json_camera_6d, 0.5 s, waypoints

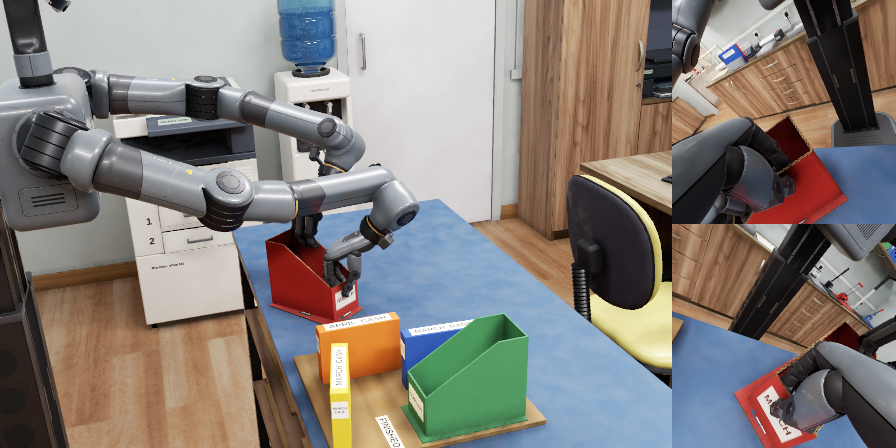R 14 136 1571, -1 92 39, -97 -10 23, 0, tips 20 41 123, 24 58 125, 6 50 123, -13 46 119. L -62 32 1651, -1 92 40, 65 -30 70, 0, tips 17 -41 123, 24 -54 125, 6 -54 124, -13 -54 121. Base. Camera 765, -6 -93 -36
{"right": {"position": [0.014, 0.136, 1.571], "rotation": [-0.252, 0.379, -0.891, -0.968, -0.105, 0.229], "gripper": 0.000, "thumb": [0.020, 0.041, 0.123], "index": [0.024, 0.058, 0.125], "middle": [0.006, 0.050, 0.123], "ring": [-0.013, 0.046, 0.119]}, "left": {"position": [-0.062, 0.032, 1.651], "rotation": [-0.762, -0.268, 0.590, 0.648, -0.296, 0.702], "gripper": 0.000, "thumb": [0.017, -0.041, 0.123], "index": [0.024, -0.054, 0.125], "middle": [0.006, -0.054, 0.124], "ring": [-0.013, -0.054, 0.121]}, "base": [0.000, 0.000, 0.000]}

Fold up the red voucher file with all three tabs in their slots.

{"right": {"position": [0.013, 0.144, 1.573], "rotation": [-0.251, 0.393, -0.884, -0.967, -0.148, 0.209], "gripper": 0.000, "thumb": [0.021, 0.072, 0.107], "index": [0.022, 0.037, 0.116], "middle": [0.006, 0.043, 0.120], "ring": [-0.013, 0.046, 0.119]}, "left": {"position": [-0.057, 0.038, 1.649], "rotation": [-0.760, -0.318, 0.567, 0.647, -0.291, 0.704], "gripper": 0.000, "thumb": [0.021, -0.069, 0.108], "index": [0.022, -0.035, 0.116], "middle": [0.006, -0.045, 0.119], "ring": [-0.013, -0.048, 0.119]}, "base": [0.000, 0.000, 0.003]}
